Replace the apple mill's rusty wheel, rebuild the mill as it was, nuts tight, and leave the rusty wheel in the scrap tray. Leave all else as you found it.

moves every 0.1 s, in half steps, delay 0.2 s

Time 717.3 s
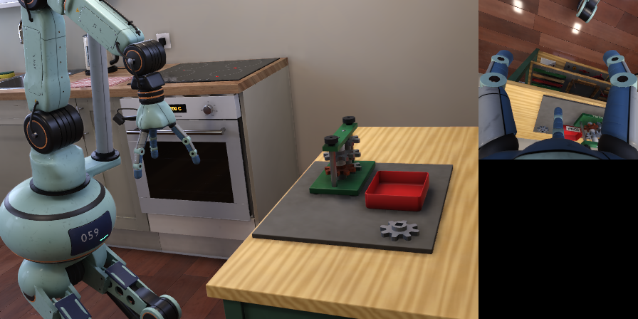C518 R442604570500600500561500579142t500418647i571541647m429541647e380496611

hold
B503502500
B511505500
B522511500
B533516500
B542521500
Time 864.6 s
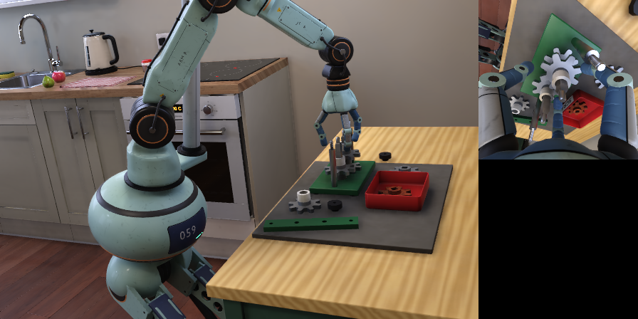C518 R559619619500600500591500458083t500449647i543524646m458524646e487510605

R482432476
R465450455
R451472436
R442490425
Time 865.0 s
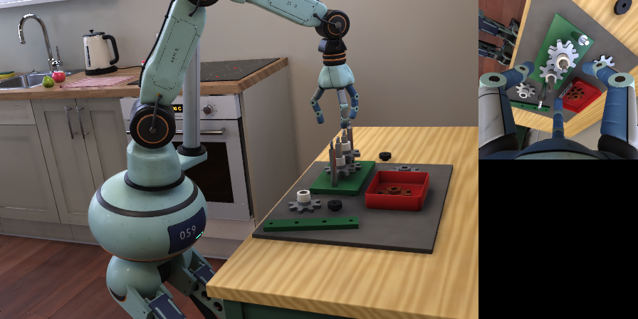C518 R556603616500600500591500458084t500450647i543525646m457525647e479505603

R439500421
R439500421
R439500421
R438504423
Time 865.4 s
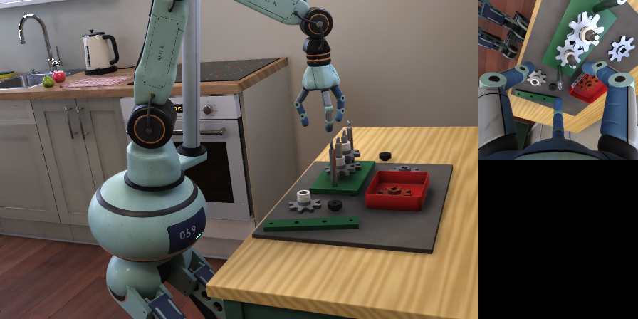C518 R543600600500600500591500458084t500450647i543525646m457525647e466500599

R442518425
R447536431
R457558442
R468574457
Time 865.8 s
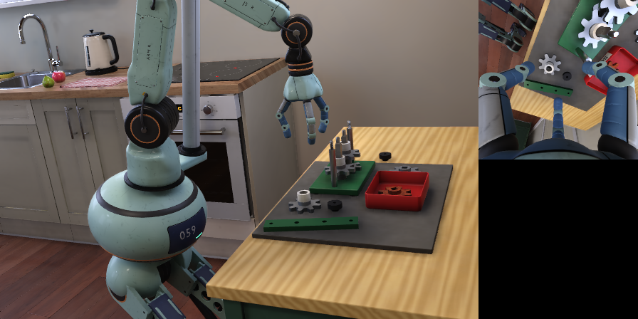C518 R530603584500600500591500458084t500450647i543525646m457525647e456497597

R480582472
R488584485
R493584493
R498580496
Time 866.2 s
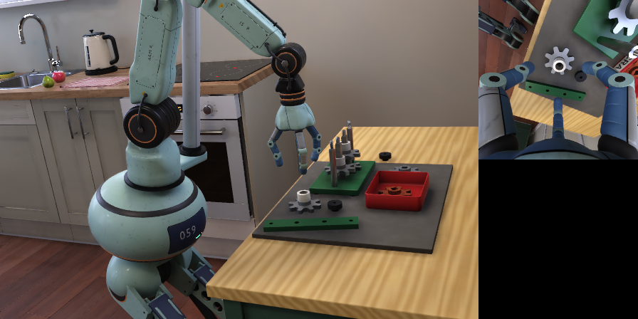C518 R524619575500600500591500458084t500450647i543525646m457525647e460498594

R501560498
R500544500
R499528502
R499516502
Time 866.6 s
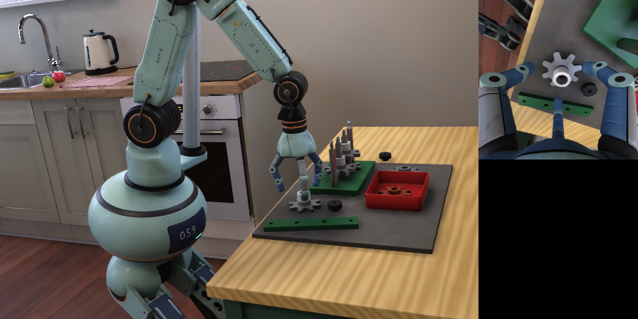C518 R523634575500600500591500458084t500450647i543525646m457525647e471503590

R500506500
hold
hold
R500514500
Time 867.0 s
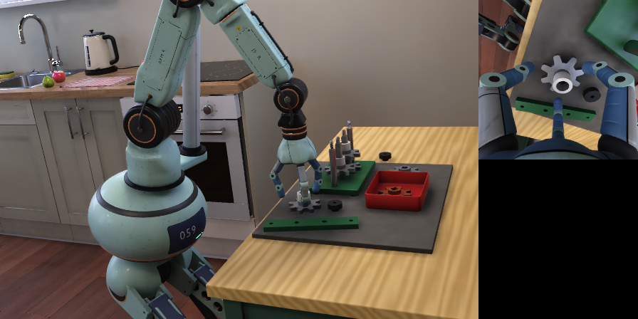C518 R523637575500600500591500458084t500450647i543525646m457525647e473504589

R501528498
R501528498
R500522500500502500500
R500512500
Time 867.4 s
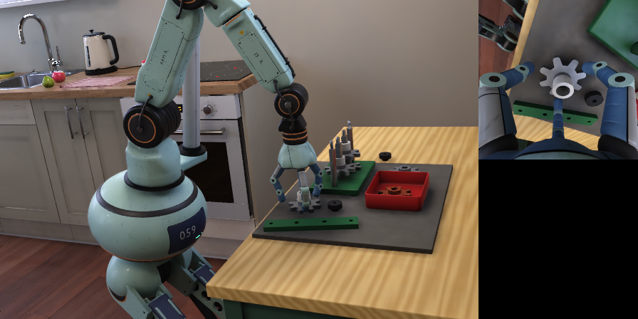C518 R523641575500600500591500458084t500450647i543525646m457525647e476506589

R500504500
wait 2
Rt500505500i496497500m505498500
hold
Rt500505500
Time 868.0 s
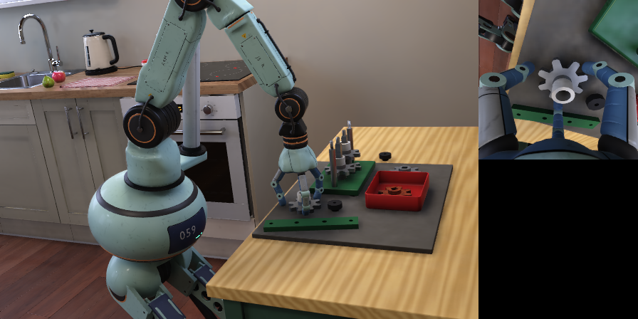C518 R523643575500600500590500457084t500450647i543525646m457525647e478507588

Rt500505500i495498500
Rt500505500i496498500
Rt500505500i500500501m501500500
Rt500505500i501500500
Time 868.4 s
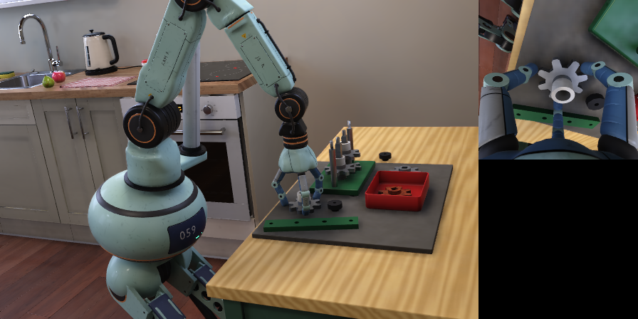C518 R523643574500600500590500457078t500456647i541523646m457524647e478507588

Rt500505500
Rt500505500
Rt500506500
hold
Rt500506499m500499500
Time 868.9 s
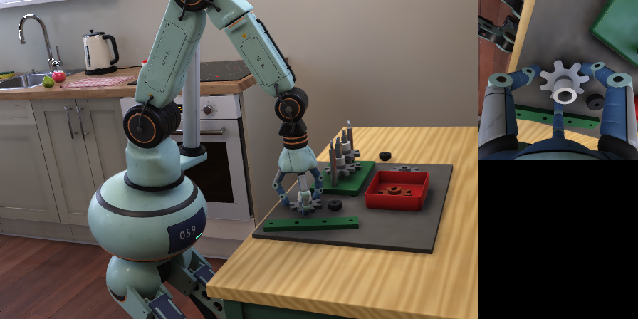C518 R523643575500600500590500457075t500461647i541524646m458525646e478507588

Rt500507499
Rt500502499i499499500m501499500
Rt500505499i493496500m507496500
Rt500509497i487493498m513493498
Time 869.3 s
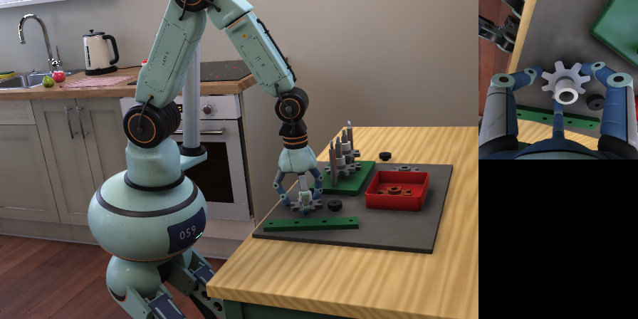C518 R523643575500600500591500458073t500464647i541524646m458525646e478507588

Rt500513496i484492497m516491497
Ri487492498m514492498
R500494500t500514497i490492498m514490498
R500480500
R500458500t500513497i490491498
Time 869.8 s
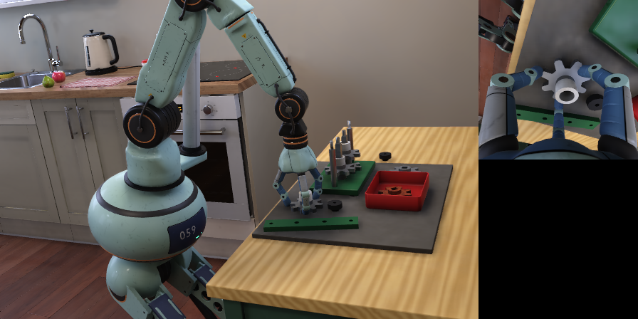C518 R523643575500600500590500457066t500465646i535522646m461524646e478507588

R500432500
R502418501m512488497
R502414501
R504412505
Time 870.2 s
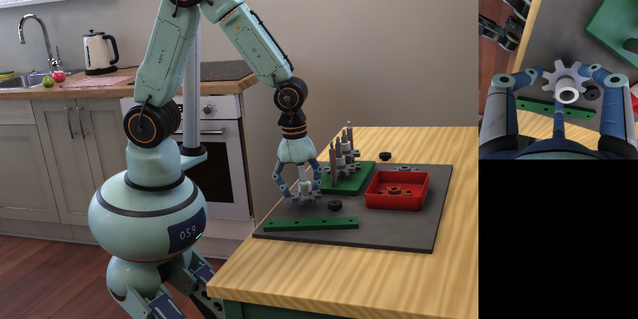C518 R523634574500600500590500457066t500465647i536522646m462524646e471503590

R508410510
R517410518i491491497m512488497
R527412528
R542428542
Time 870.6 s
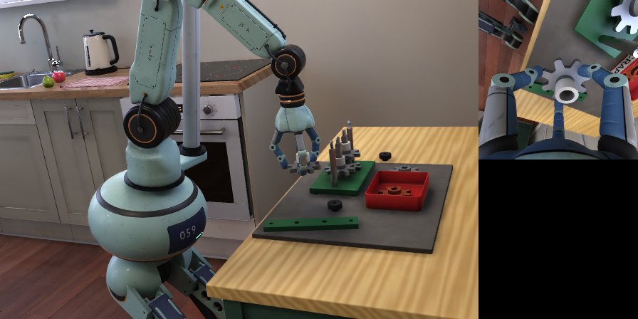C518 R524615576500600500591500458066t500464647i535522646m461524646e459498595

R557454559
R570476572i492490498m511488497
R572492576501498498500
R570504575
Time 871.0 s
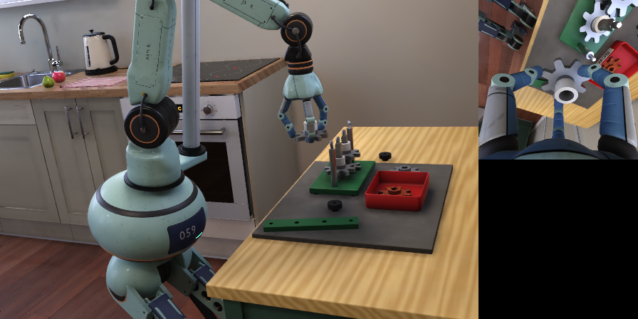C518 R533600585500600500590500457066t500464647i535522646m461523646e457497597

R566516570
R551524553
R529530529
R511524509
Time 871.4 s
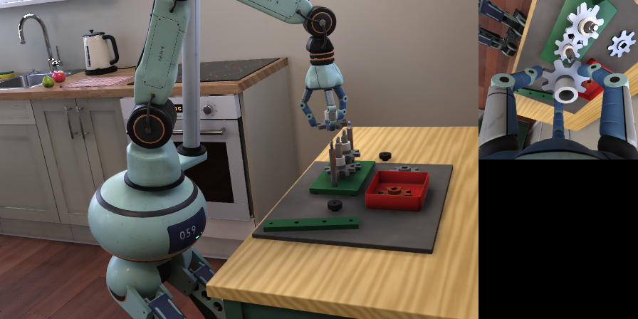C518 R548600601500600500591500458066t500464647i536521646m461523646e469501599

R502512501
Ri493491498m510487497
hold
hold
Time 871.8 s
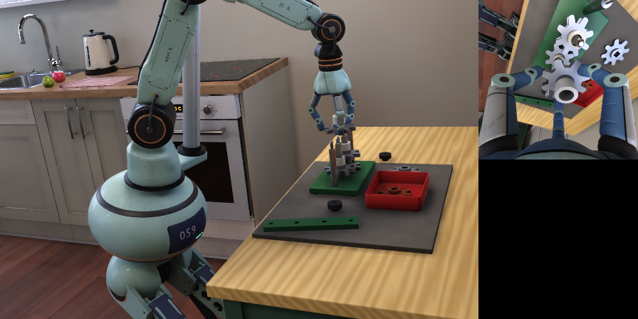C518 R552605604500600500591500458066t500464647i536521646m461523646e474503600

R493510500500502500500
R488522499500506500500
R491530499
R497532498
